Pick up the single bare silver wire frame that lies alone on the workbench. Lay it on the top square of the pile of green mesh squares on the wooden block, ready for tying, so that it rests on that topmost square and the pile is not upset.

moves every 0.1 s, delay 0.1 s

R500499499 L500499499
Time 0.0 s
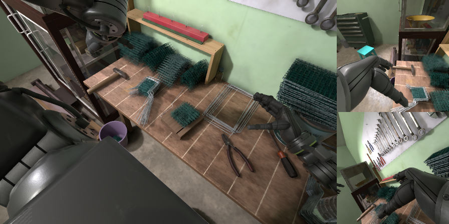C554 R559594318410514541536470589081t513490603i518589604m503590605r489590602l476588586e610584210 L461567356524582552596487476081t513510603i518411604m503411605r489410602l476412586e415495295

Rm500499500
Ri498500500m500484499r500491501l500498501
Ri496500500m500463488r500464495l502480506
Ri496500500m501452468r502446473l505455497
Ri497500500m502463463r502455456l506448474
Rm502483472l504465460
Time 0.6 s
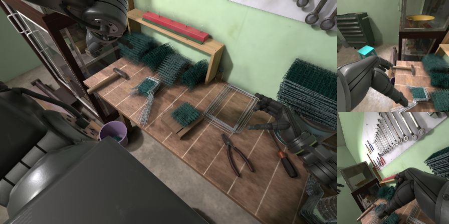C554 R559594318410514541536470589063t513490603i514589604m504541578r491537579l480545584e610584210 L461567356524582552596487476081t513510603i518411604m503411605r489410602l476412586e415495295

Rr501496480
Rm500498494l500499486
Rm500500496r500501495l500501495 Lr500501500
R498503498500500496500t500505501i500496501 L498501500500497497500t500496501i500505501m500505500r500505500l500503502
R495509497501499490500 L495504502499493494500
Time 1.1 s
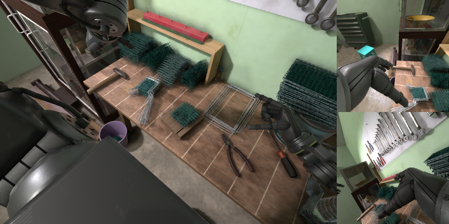C554 R559594318410514541536470589061t513489603i513589604m505536563r492534557l482532551e610584210 L461567356524582552596487476081t513510603i518411604m503411605r489410602l476412586e415495295

R493514496501499484500t500505501i500495501 L492507505497489489500i500505501m500505500r500505500l500503502
R491519495502498479500t500506498i500493497 L489510507495486486500t500494500i500505500m500505500r500505500l500504502
R490521494502498476500t500506497 L489512508494483484500t500494500i500505500m500505500r500505500l500504502
R489522493501498475500t500506495i500494494 L489514508494482483500i500504500m500505500r500505500
R489522493501498474500t500504494i500496494 L489516507494481483500t500495500i500504500m500505500r500505500l500502501
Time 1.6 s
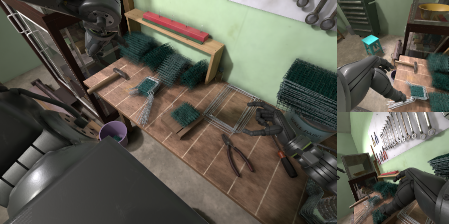C554 R555602316416537540524461589044t513501602i513577602m505537563r492534555l482533550e611582210 L457571359529580552595468496068t513501604i518421605m503420605r490420602l476418589e411500297

R488522493501497474500t500504494i500496494 L490517507493481483500t500494500i500504500m500505500r500505500l500503501
R488523494502497474500t499505493i499496494 L491517507493481484500t500494500i500504500m500505500r500505500l500504501
R488523494502497474500t500506493i500496494 L492518507492482484500t500494500i500504500m500505500r500505500l500503501
R488523494502498475500t500505495i500495496 L493519506492482484500t500495500i500504500m500505500r500505500l500505502
R488524493501498475500t500504497i500495498 L494520505491482484500t500495500i500504500m500505500r500505500l500509501
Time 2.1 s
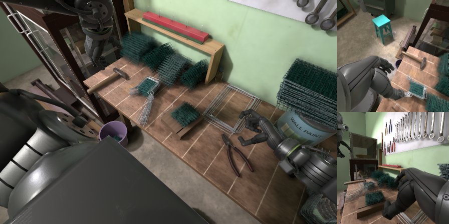C554 R552611314430561538508454588034t513508593i513571593m505537563r492534555l482533550e612579212 L454578361533579552585451521055t513494604i518426605m503426605r490426602l476423591e408505299

R487523493501498475500t500505499i500495499 L495520505491481485500t500495500i500504500m500505500r500505500l501508501
R488524493501498474500 L496521505490481485500t500496500i500505500m500505500r500505500
R488524493501497474500t501505500i501495500 L498522504490481485500t500496500i500505500m500505500r500505500l500504500
R488524493502497474500t501504500i501495500 L499523504489481486500t500496500i500505500m500505500r500505500l500504500
R487524493502497474500t501504500i501495500 L501523503489482486500t500496500i500505500m500505500r500505500l500504500
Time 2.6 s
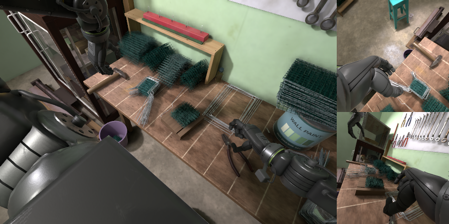C554 R548621312454580537489453588024t513514591i514564592m505537563r492534555l482533550e612577216 L453586364537578550564439547042t513488604i517433605m504434605r490434602l477433592e404512303

R487524493502498474500i500495500 L502524503489482486500t500496500i500505500m500505500r500505500l500504500
R487523493501498476500i500495500e494498522 L504524503488482486500t500496500i500505500m500505500r500505500l500504500
R489520494501498479500t500502500i500495500e494497521 L505524502488481487500t500496500i500506500m500505500r500505500l500504500
R492514495501499484500t500503500i501495500 L507524502487481488500t500496500i500506500m500505500r500505500l500504500
R496508497t500504500i500495500 L509525502487482488500t500496500i500506500m500505500r500505500l500504500
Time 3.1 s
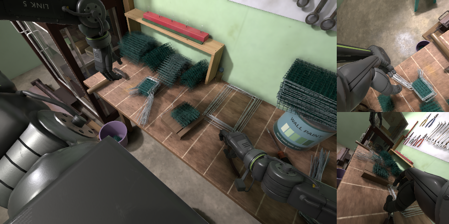C554 R544632310483591538471458586015t514519591i514556592m505537563r492534555l482533550e610576225 L455597365539579547535440572027t513482604i517442606m504442605r490442602l477439592e403521309

Rt501504500i501495500 L510525501486482488500t500496500i500506500m500505500r500505500l500505500
Rt501504500i501495500 L512525501485482489500t500496500i500506500m500505500r500505500l500505500
Rt501504500i501495500 L514525500485482489500t500496500i500506500m500505500r500505500l500505500
Rt500504499i500495500 L516525500484482490500t500496500i500506500m500505500r500505500l500505500
Rt500504499i500495500 L518525500484482491500t500495500i500506500m500505500r500505500l500505500
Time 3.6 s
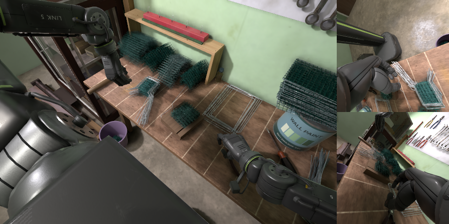C554 R543633309486591539469459586006t515524591i516548592m505537563r492534555l482533550e610576226 L460607366541582540506454588013t513476605i517451606m504450605r490450602l477447592e403532316

Rt500504500i501495500 L519524500483483491500t500495500i500506500m500505500r500505500l500505500
Rt500503500i501495499 L521524499483483492500t499495500i500506500m500505500r500505500l500506500
Rt500504500 L523524499482483492500t499495500m500505500r500505500l500506500
Rt500504500 L525524499482483494500t500495500m500504500l500505500
Rt500505500 L527523499481483495500t500495500
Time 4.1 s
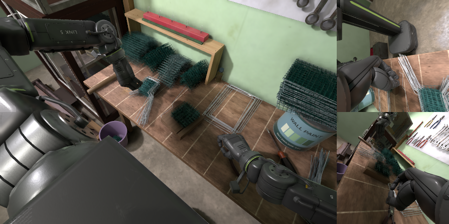C554 R543633309486591539469459586000t515529591i516542591m505537563r492534555l482533550e610576226 L467616366542586530483475595000t512470605i517458605m504456606r490456602l477454592e405544321

Rt500505500 L530524499481483496500t500494500
Rt500505500 L532524499481483496500t501494498i500502499m500502499
Rt500503499 L534525499481484497500t502482492i499509496m500505497
Rt500502498i500497499m500500499r500500499l500500499 L536527500481484498500t501494498i500503499m500502499
Rt500502498m500500497r500500498l501500498 L539530501480484500500t501495499i500501500e532544512
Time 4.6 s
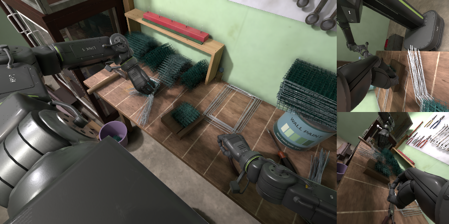C554 R543633309486591539469459586000t514534591i516543592m505537563r492534555l482533550e610576226 L479626366541590516461501592000t511465604i517460605m503459605r490458602l477456592e410564325

Rr500500497 L541533501480484501500t502496499e537538515
Rm500500497l501500498 L540533502482485502500t501496499e538532514
Rm500500497r500500498 L536530503485487503500t501497499i500501500
Rr500501498l500501499 L526522502490491503500
Rl500501499 L516513501
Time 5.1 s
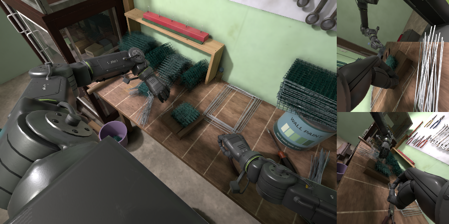C554 R543632309486591539469459586000t514533591i516542592m506537558r492534552l482533547e610576226 L495640366537593500442523578000t512466605i518458605m503459605r490458602l477456592e426581330

hold
Li500502499
L500499499500499500500
hold
Lm500501500
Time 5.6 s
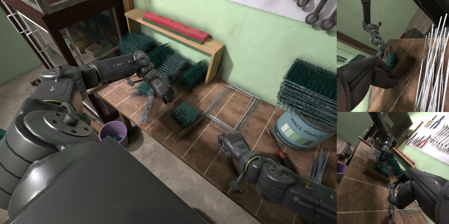C554 R543632309486591539469459586000t514533591i516542592m506537558r492535551l482534546e610576226 L496642367536593499440524576000t512467605i518460605m504459605r490458602l477456592e428582331

Rt501502499 Lm500500499
Li500499500m500500499
Ri501498499 Lm500500499
R500499498 L500498499t501496498
Li500500499m500501500
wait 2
L500500497
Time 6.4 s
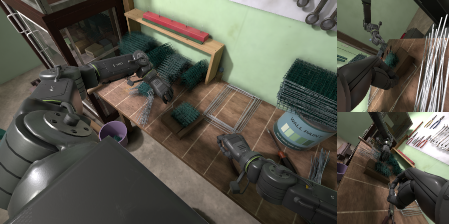C554 R543632309486591539469459586000t515533591i517542592m505537557r492535551l482534546e610576226 L496641367536593499440524576000t511467604i518460605m503459605r490458602l477456592e427582331

Ri500499498 L504507492498501503500i500499500
L508516486496502506500e512503505
Ri500499499 L510522485495502507500
R500500499 L508523487495501506500
L505521491497501504500
Ri500498499 L502518494
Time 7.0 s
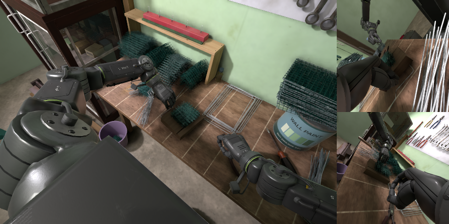C554 R543632309486591539469459586000t515533590i517543591m505537557r492535551l482534546e610576226 L499648362530595493440524576000t511467604i518460605m503459605r490458602l477456592e432584332

L501512497
Li500502499m500501500r500504500l500502500
Lt501494498i500504498m500503500l500504500
hold
hold
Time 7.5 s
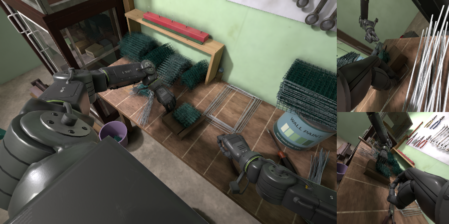C554 R543633309486591539469459586000t515533590i517543591m505537557r492535551l482534546e610576226 L499651362529596493440524576000t511466603i518461604m503459605r490460602l477458592e433585332

L502504497t502496499i500501499m500501499l500500499
L503503496t501499499i501497500m500499499r500497500l499496500
L503502496t501507501i501489502m500491501r500489500l499490501
L504502495t501503501i501490502m500495500r500493500l500493500
L503501495t501509501i501487501m500490500r500493499l501490500
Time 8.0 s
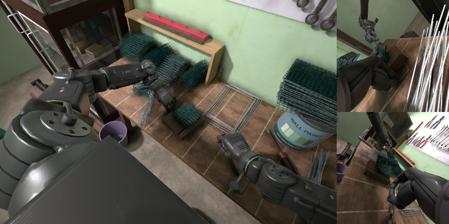C554 R543633309486591539469459586000t515533590i517543591m505537557r492535551l482534546e610576226 L499651362528596492440524576000t510467603i519458605m503456605r490456602l476454592e433585332

L503501495t502505502i500493500m501495500r500497500l501497499
L503500495t503511502i500489500m501489500r500492500l500494500
L503500495t503508502i499496499m501493500r500496501l500498500
L503501495t504514501i499493499m500488499r500492500l500492500
L502501495t504510501i499499499m500493500r500497500l500497500
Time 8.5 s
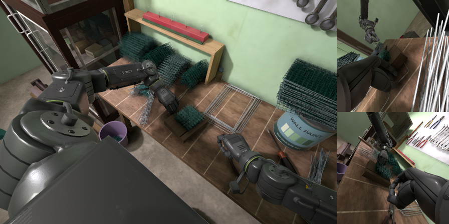C554 R543632309486591539469459586000t515533590i517543591m505537557r492535551l482534546e610576226 L501650360529596493440524576014t511473604i519446606m504446605r490448602l477447592e432585332

L502501495t504515501i500494500m500488500r500493500l500492500
L502501495t505513501i500497500l500496500
Lt505518500i500492500m500488500r500492500l500492500
L501501496t505516501i499496500m499493500r500496500l500496500
L501501496t505519500i499493500m499492500r500493500l500493500
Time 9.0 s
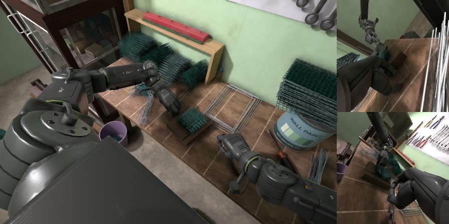C554 R543632309486591539469459586000t515533590i517543591m505537557r492535551l482534546e610576226 L502650359529596492440524576034t512482603i518439605m504432604r490439602l477437592e432585332

L501501496t505519500i500495500m499494500r500494500l500494500
L501502496500500501500t505519499i500494500m500493500r500494500
L501503496t504520499i500494500m500493500r500494500l500494500
L502503495501500501500
L502503495t505518498i500494500m500494500r500494500l501496500
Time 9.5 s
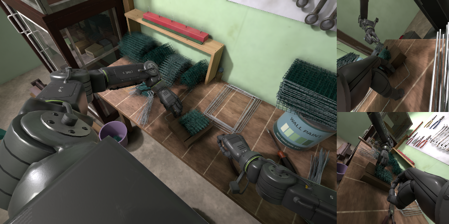C554 R543632309486591539469459586000t515533590i517543591m505537557r492535551l482534546e610576226 L502649358528596493440523576053t514494604i518431605m503425604r490431602l477429592e431584332

L502504496501500501500t503516498i500496500m500496500r500496500
L502504496t502516497i500495500m500494500r500495500l500496499
L502504496501500501500t502513497
L502504496t501512497i500495500m501494500r500495500l499495498
L502504496t500509498
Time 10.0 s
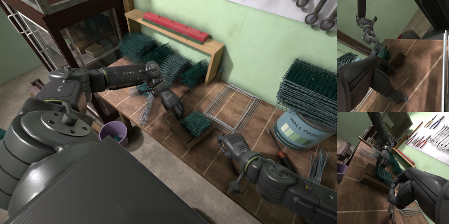C554 R543633310486591539469459586000t515533590i517543591m505537557r492535551l482534546e610576226 L504649357526596495439520577072t515506603i518424605m503419604r489424602l477423591e431584332

L501503496500500500500t500508498i500495500m501495501r500495500l500495498
L501503496501500500500t499503499
L502503496501500501500t499502499i500495500m500495500r500495500l500494497
L502502496t499499500m500497500
L503502496501500501500t499498501i500496500m500496500r500495500l500496498
